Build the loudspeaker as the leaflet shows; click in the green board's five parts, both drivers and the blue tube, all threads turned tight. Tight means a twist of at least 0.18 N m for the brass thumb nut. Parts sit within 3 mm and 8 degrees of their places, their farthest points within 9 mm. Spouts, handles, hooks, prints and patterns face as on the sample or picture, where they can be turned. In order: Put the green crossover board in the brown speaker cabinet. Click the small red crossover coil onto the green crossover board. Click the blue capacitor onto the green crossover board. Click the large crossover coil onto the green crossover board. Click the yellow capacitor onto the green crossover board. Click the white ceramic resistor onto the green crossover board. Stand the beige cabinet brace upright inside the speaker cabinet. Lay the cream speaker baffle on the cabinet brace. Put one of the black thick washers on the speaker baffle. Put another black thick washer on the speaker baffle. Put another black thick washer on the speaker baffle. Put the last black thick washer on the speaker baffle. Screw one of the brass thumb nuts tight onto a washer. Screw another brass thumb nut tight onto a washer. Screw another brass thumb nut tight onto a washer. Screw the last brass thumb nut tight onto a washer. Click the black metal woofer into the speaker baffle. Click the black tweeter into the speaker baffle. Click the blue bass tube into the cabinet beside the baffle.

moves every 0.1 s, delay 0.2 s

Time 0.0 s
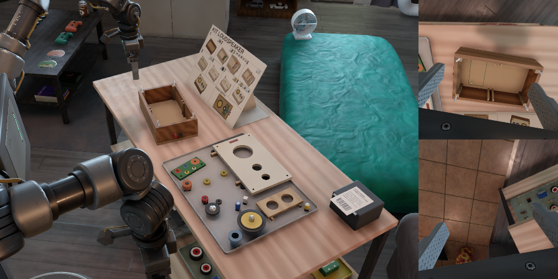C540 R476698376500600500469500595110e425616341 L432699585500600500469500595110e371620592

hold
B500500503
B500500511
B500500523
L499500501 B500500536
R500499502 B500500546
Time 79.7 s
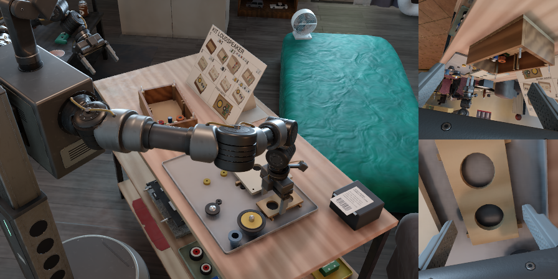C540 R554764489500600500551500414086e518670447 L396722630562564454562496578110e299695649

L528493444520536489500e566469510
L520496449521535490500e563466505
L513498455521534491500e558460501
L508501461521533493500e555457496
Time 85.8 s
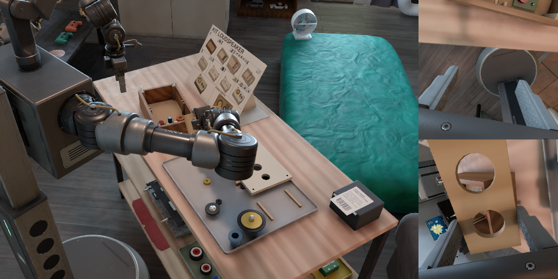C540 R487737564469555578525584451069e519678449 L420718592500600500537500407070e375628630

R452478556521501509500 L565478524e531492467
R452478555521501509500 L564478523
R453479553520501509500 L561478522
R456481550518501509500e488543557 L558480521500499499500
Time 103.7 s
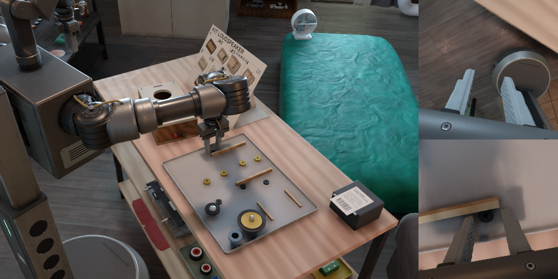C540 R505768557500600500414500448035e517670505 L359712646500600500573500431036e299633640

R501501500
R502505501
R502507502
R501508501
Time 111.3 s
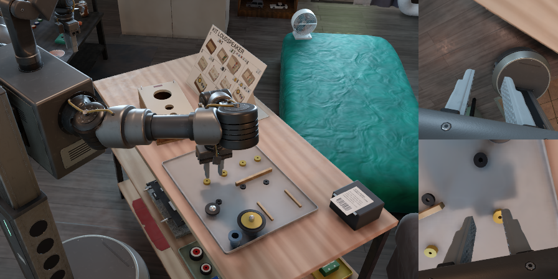C540 R506757508500600500405500468035e519662454 L359712646500600500573500431036e299633640

R505517484500501500500e495511485
R502507495e498504494
R500501499
hold
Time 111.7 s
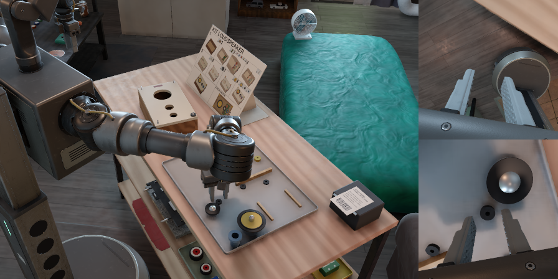C540 R510767494500600500404500472035e516671440 L360712646500600500573500431036e299633640

hold
hold
hold
R500500501
R500500502
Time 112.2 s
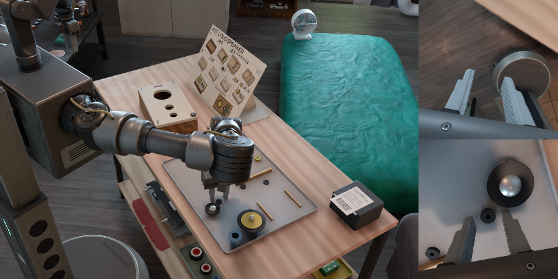C540 R510767494500600500404500472035e516672440 L359712646500600500573500431036e299633640

hold
hold
hold
R500506499
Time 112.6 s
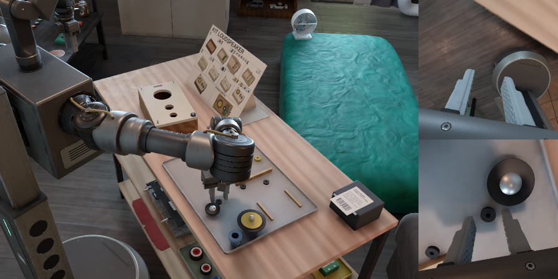C540 R510767494500600500404500472035e516671440 L359712646500600500573500431036e299633640

R500511499500500500492e501508501
R500511499e501510502
hold
hold
R500499500500500499492
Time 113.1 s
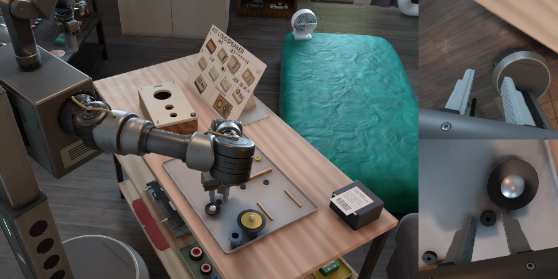C540 R510770494500600500404500472032e516674441 L359712646500600500573500431036e300632640

hold
R500500500500500500492
hold
R500499500500500500492
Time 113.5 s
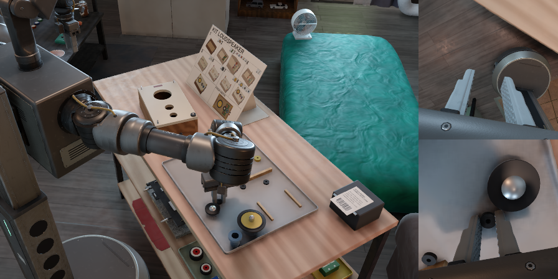C540 R510771494500600500404500472019e516674441 L359712646500600500573500431036e300632640

R499492500
R499485500
R499482500
R500484500
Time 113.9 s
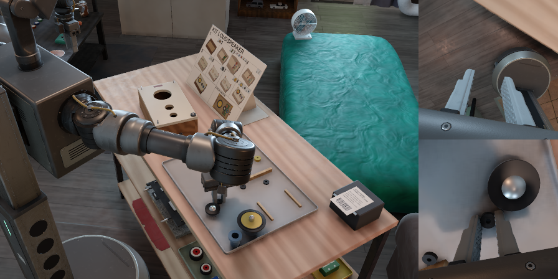C540 R510770494500600500404500472018e516674441 L360712646500600500573500431036e300632640

R500490500
hold
hold
hold
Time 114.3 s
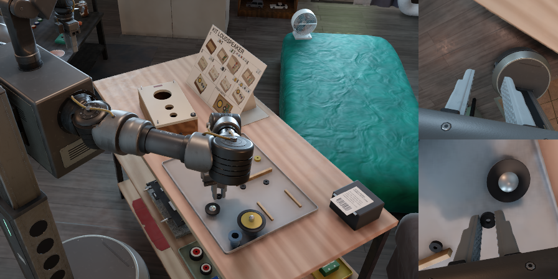C540 R510764494500600500404500472018e515672439 L359712646500600500573500431036e300632640

hold
hold
R500500499
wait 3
R494497508
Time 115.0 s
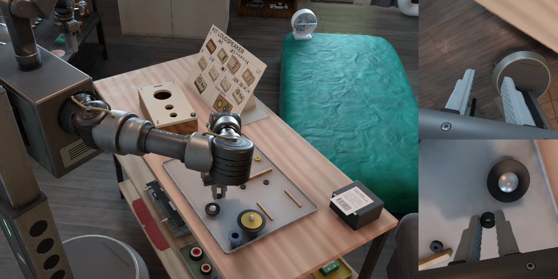C540 R510764494500600500404500472018e515672439 L359712646500600500573500431036e300632640

R487493518500498500500
R477488533500496500500e513488540
R470484544500495501500e515483554
R465481551500494501500e514480566
R462480553500494501500e510479572
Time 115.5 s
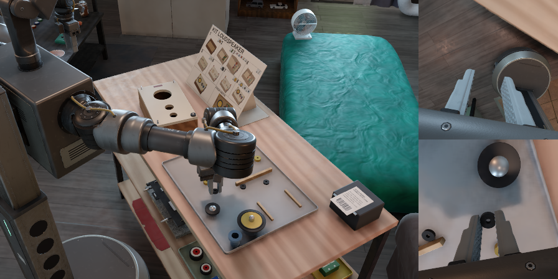C540 R507762498500600500404500470018e518670446 L359712646500600500573500431036e300633640

R461480553500493500500e504479577
R462481552500494500500e498479575
R462480553500494500500e492478573
R462480553500494501500
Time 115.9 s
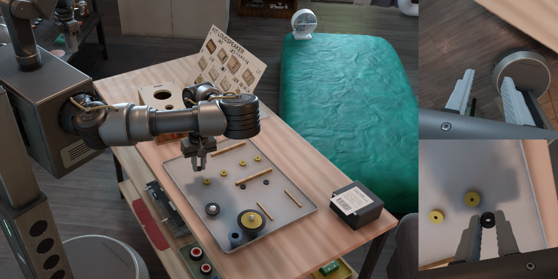C540 R491754520500600500407500462018e521662474 L359712646500600500573500431036e300633640

R461480554501493501500
R462480554501493500500
R463481553501494500500
R462481553500494500500e468481557
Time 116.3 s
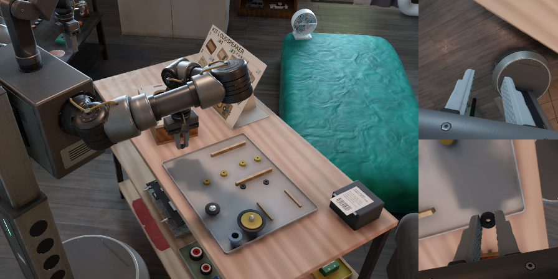C540 R476746540500600499411500454018e516654502 L359712646500600500573500431036e300633640

R463481550500494501500
R466482547500494500500
R474486536500495500500
R483491524e480488520
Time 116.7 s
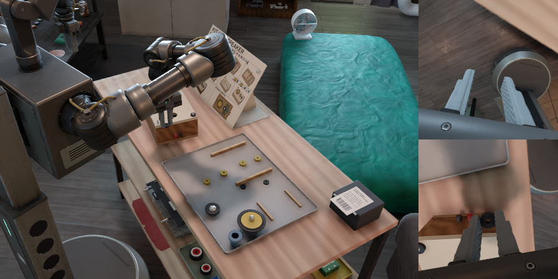C540 R461739561500600500415500447018e503647524 L359712646500600500573500431036e300633640

R492495512e489490509
Re495494503
R500500500
hold
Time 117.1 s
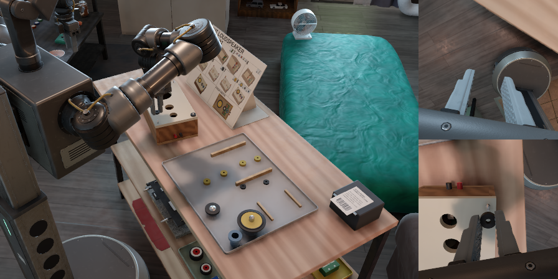C540 R453735571500600499418500443018e494643533 L359712647500600500573500431036e300633640

hold
R500509500
R500517500
R501521499
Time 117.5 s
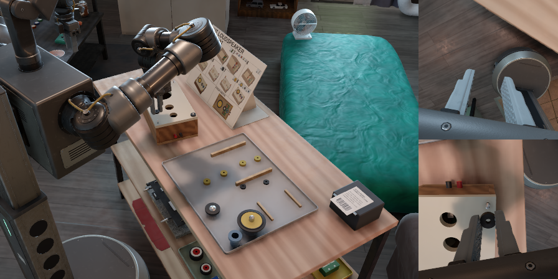C540 R452735571500600500418500443018e494643533 L359712646500600500573500431036e300633640

R501519500
R501516500
R500512500501499500500
R500511499
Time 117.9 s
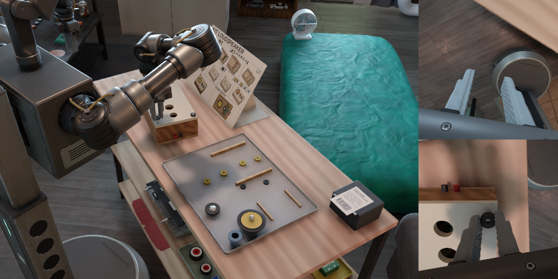C540 R453743571500600499418500443018e495648535 L359712646500600500573500431036e299633640

R500511499
R500508500
hold
hold
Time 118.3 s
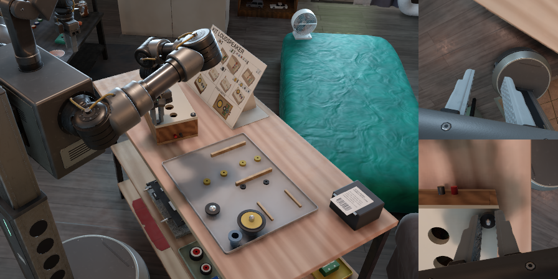C540 R453747571500600500418500443018e496652536 L359712646500600500573500431036e299633640

hold
R500500499500500500512
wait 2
R500500500
hold
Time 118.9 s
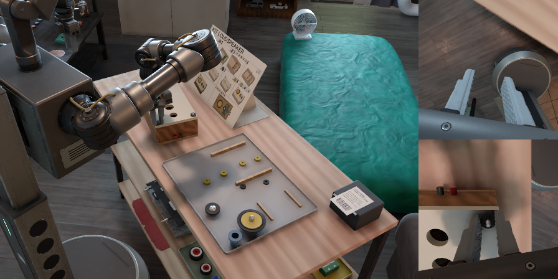C540 R453747571500600500418500443018e496653536 L359712646500600500573500431036e299633640

hold
R501493499
R503482498
R514480489500501500500e509482481
R531491475e522490466
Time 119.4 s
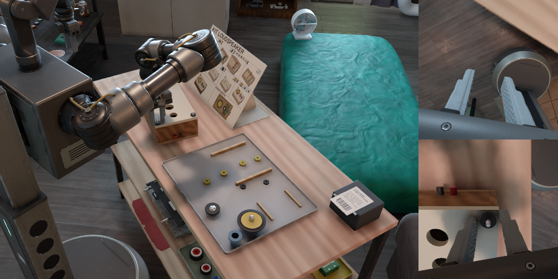C540 R453747571500600500418500443030e496652536 L359712646500600500573500431036e299633640

R547504462500502500504e533501452
R555513456500502500500e537510444
R556517455500502500500e534513441
R555518455499502500500
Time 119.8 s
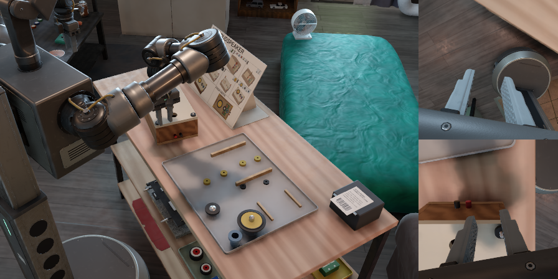C540 R460742566500600500418500443030e503648525 L359712647500600500573500431036e299633640

R555517456
R555517456500502500500
R556518455500502500500e515515436
R556518455500502500500e509514441
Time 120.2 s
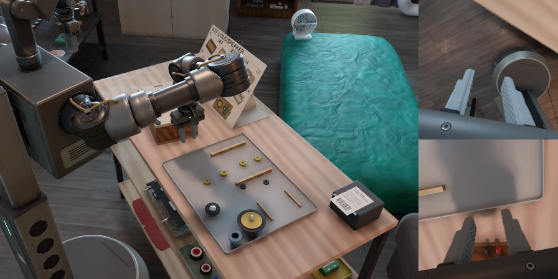C540 R482748549500600500416500446034e516654501 L360712646500600500573500431036e299633640

R555517456500502499500e505513444
R555517456500502499500e502514447
R554518457500502499500e499513454
R552519459e498515461
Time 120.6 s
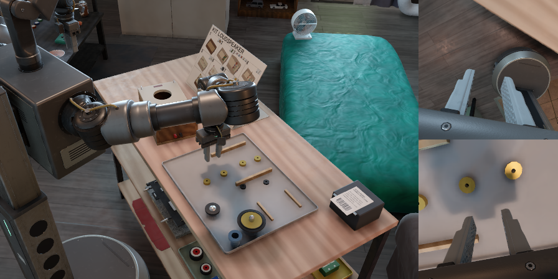C540 R507756530499600500415499448034e521660477 L360712646500600500573500431036e299633640

R544520466500501499500e498519470
R530519476e499518481
R515515487e499513491
R506507496
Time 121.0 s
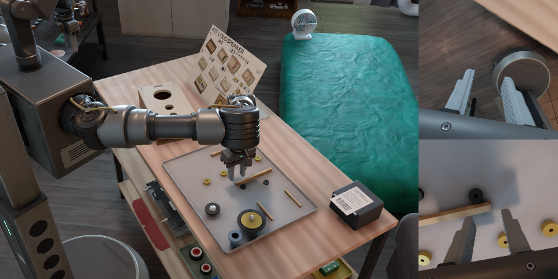C540 R527764515500600500414500450034e521666461 L359712646500600500573500431036e299633640

hold
R500498501500501500500
hold
hold
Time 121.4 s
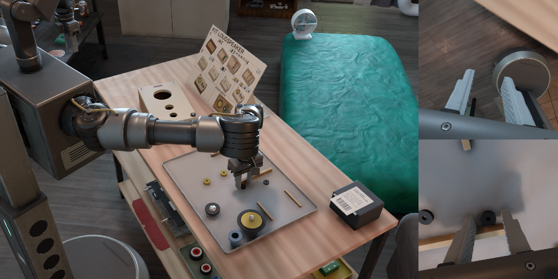C540 R532768511500600500414500450034e521670459 L359712646500600500573500431036e299633640

R499507502
R499512503500500500492
R499510502
R500504501
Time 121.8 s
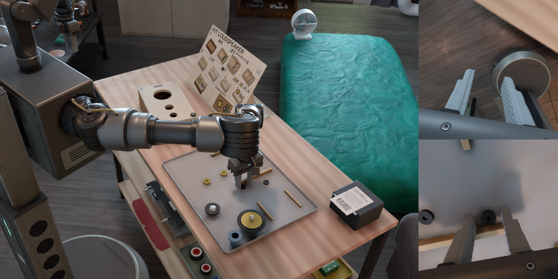C540 R532768511500600500413500451034e521670459 L359712646500600500573500431036e299633640

hold
R500500500500500500492
hold
R500500500500500500492
